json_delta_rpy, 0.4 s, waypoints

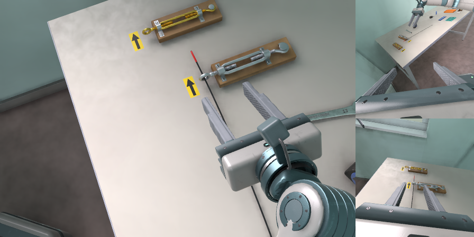R 596 -570 127, 64 52 -57, 63 -78 0, 60. L 589 6 184, 7 -82 -57, -100 -2 -9, 128. Camera 357 -588 719, 29 14 -95, 30 -95 -5

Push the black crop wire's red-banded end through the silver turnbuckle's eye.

{"done": true}
